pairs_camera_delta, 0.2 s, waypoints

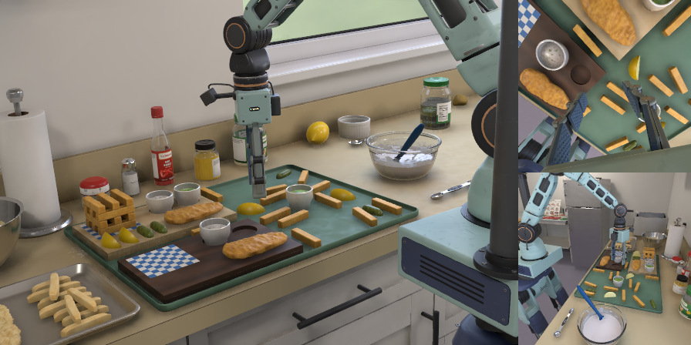R -4 16 1347, 6 95 32, -10 -31 95, 70. Base. Camera 541, -6 -95 -32

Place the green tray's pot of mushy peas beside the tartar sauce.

position x=+36 y=-13 z=+37 rotation rx=+0.2 ry=+0.1 rz=-0.2
